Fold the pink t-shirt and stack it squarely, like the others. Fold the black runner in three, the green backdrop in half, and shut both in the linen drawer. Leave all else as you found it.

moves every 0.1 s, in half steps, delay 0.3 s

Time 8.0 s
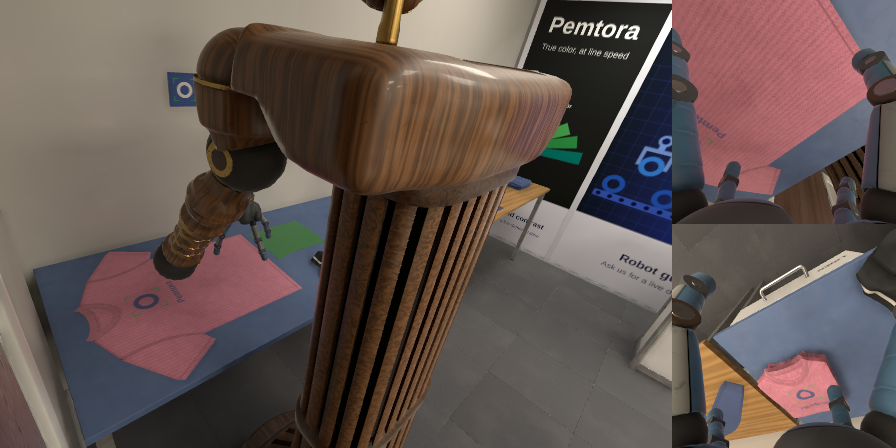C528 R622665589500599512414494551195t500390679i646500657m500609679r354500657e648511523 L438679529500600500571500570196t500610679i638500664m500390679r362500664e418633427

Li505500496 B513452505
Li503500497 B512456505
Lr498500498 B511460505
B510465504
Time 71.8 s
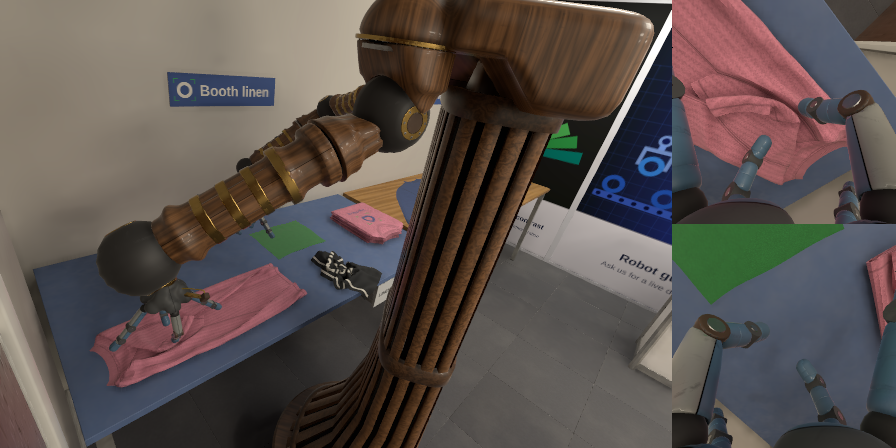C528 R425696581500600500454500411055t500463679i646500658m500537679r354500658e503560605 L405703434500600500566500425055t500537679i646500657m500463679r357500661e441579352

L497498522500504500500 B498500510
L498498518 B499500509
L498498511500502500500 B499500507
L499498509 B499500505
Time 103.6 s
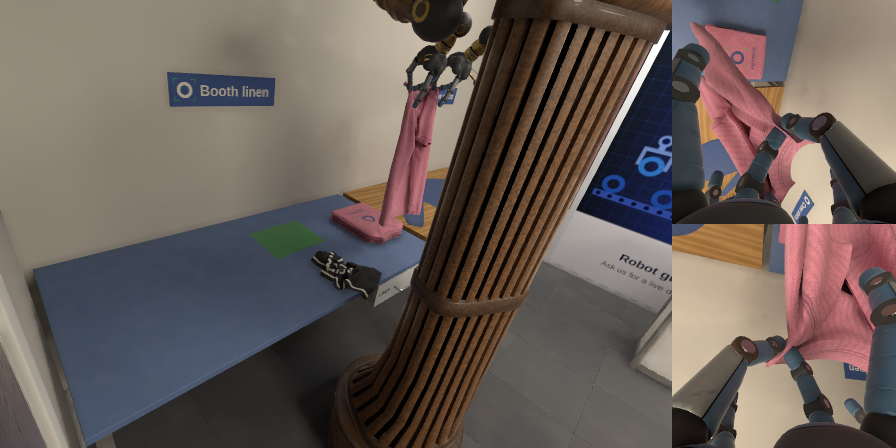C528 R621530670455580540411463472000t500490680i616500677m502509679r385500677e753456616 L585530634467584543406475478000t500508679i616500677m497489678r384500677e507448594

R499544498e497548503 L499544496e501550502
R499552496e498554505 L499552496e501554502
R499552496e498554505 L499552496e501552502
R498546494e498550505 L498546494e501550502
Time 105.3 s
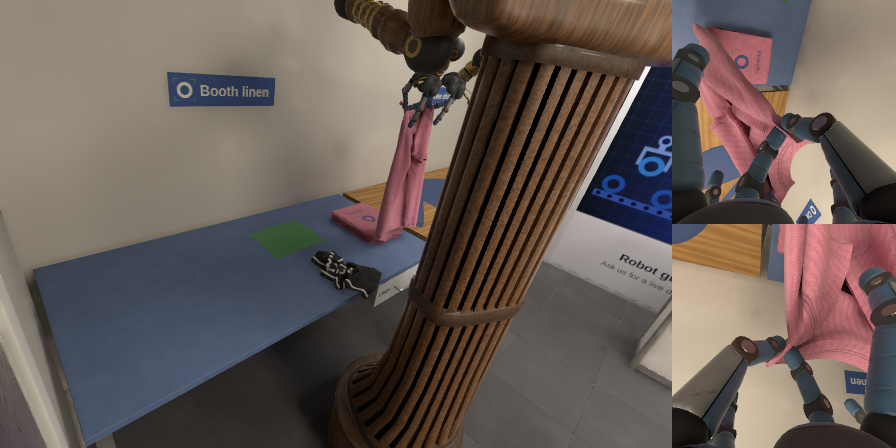C528 R621550670455580540411463472000t500490680i616500677m502509679r385500677e752476616 L585550634467584543406474478000t500508679i616500677m497489678r384500677e507468594

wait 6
R503498490 L505500490
R509502484 L511502483
R512508481 L512508481
R511516483 L509516484
R501526496 L500526494
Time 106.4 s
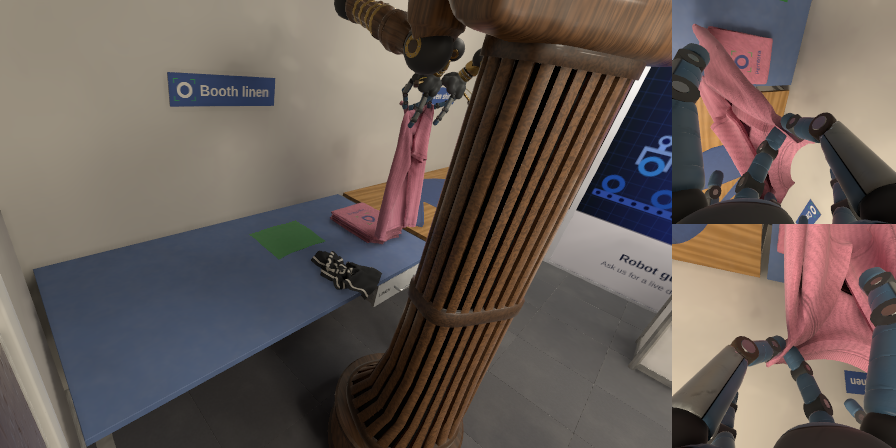C528 R621550670455580540411463472000t500490680i616500677m502509679r385500677e753476616 L585550633467584543406475478000t500508679i616500677m497489678r384500677e507468594

R489534506 L491534505
R478534514 L480534516
R473528520e476524528 L473530520
R471526521e473522527 L472526523e483510493
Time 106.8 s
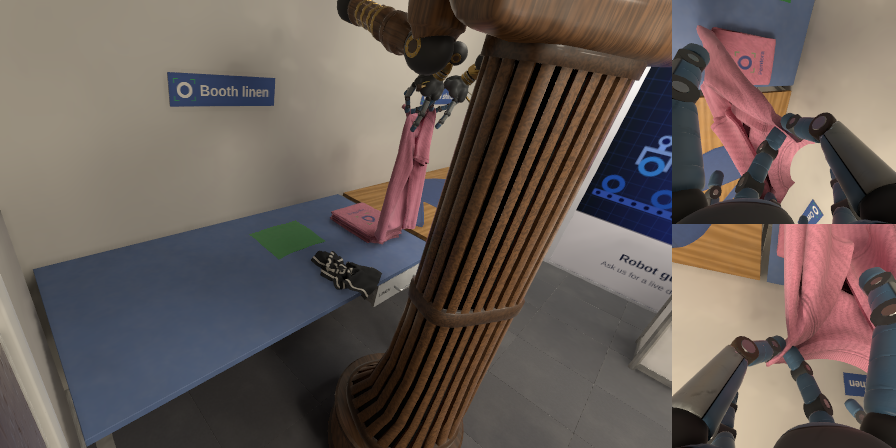C528 R624553667454580540411463472000t500490680i616500677m502509679r385500677e755479614 L588554631467584543406474478000t500508679i616500677m497489678r384500677e509471596

R474524522e473520527 L471524521
R475524520503502501500e473524527 L475524520
R477524519 L477526519
R480526520 L477526519503500501500
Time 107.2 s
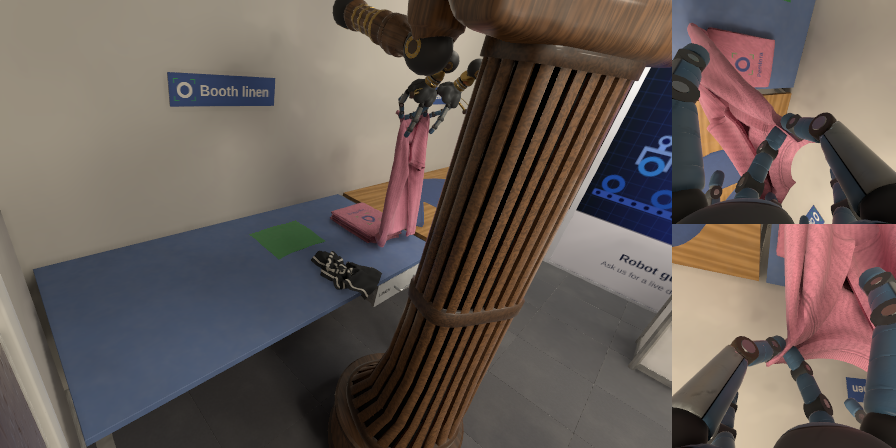C528 R618562673454580539411463472000t500490680i616500677m502509679r385500677e749486621 L582562637467584543406474478000t500508679i616500677m497489678r384500677e505475595

R477530519 L475530520
R475528520 L476528521
R475526520 L475528520
R475526520 L474528518
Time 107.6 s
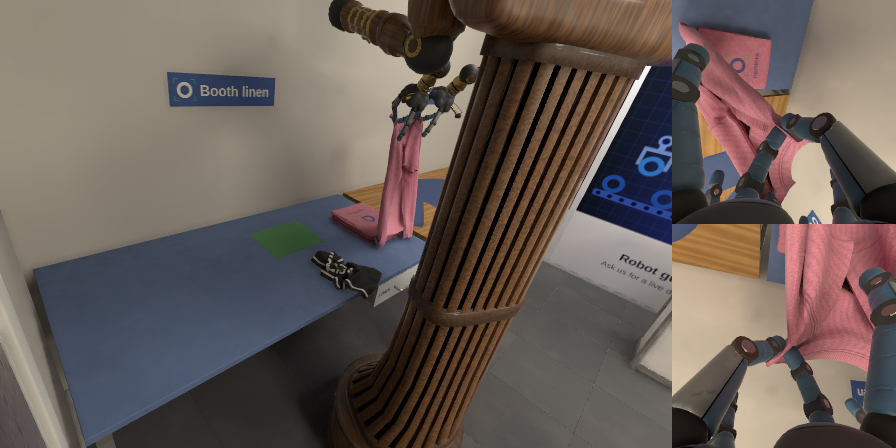C528 R614567678454579540411463473000t500490680i616500677m502509679r385500677e745490625 L578567641467584543406474478000t500508679i616500677m497489678r384500677e503477594

R477528519 L476528517
R477528519503500501500 L477528519
R477528519 L477526519e490512495
R477528519 L477528519503502501500e492512496
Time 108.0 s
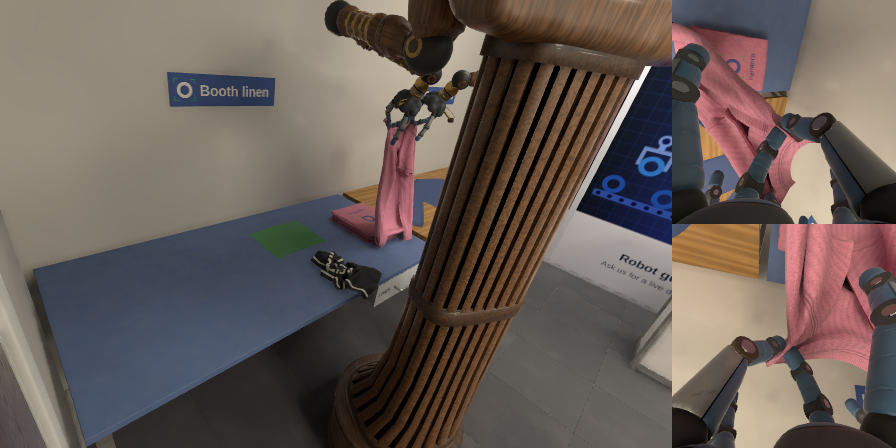C528 R608574683454579540411463473000t500490680i616500677m502509679r385500677e739496629 L573574647467584544406474478000t500508679i616500677m497489678r384500677e500481593

R477526519 L477528519e495516498
R476528517 L477528519
R477528519e467522516 L474528518
R477528519e467522516 L475528520
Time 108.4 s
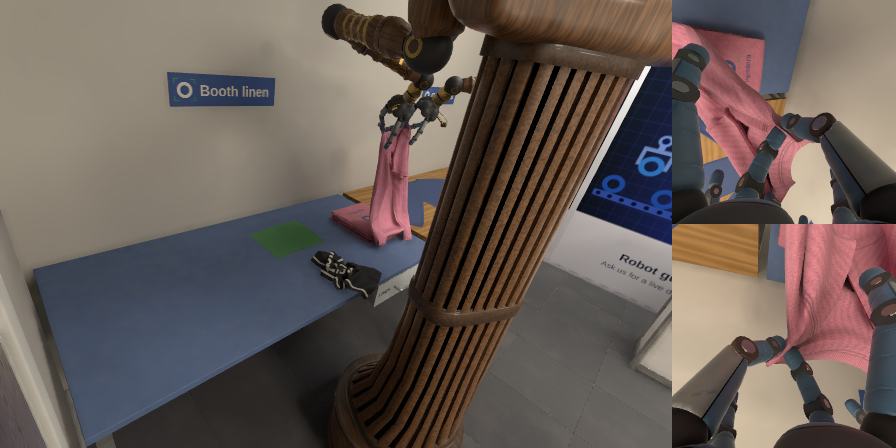C528 R604580688454579541412462472000t500490680i616500677m502509679r385500677e734502632 L568580652466583544406474478000t500508679i616500677m497489678r384500677e498484592

R477528519503500501500e469520515 L477528519502500499500
R477528519 L476530517
R477524519 L477526519
R476526517 L477528519503500501500
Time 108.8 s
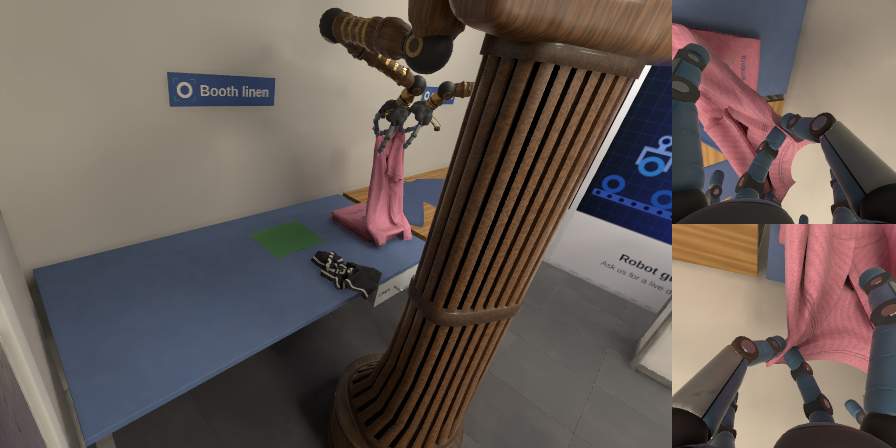C528 R599587693454579541412462472000t500490680i616500677m502509679r385500677e728506635 L563587657466583545406474478000t500508679i616500677m497489678r384500677e497488591

R477528519 L477528519
R477530519 L477528519e498518501
R477528519503500501500 L477528519e501514502
R477528519 L475528520
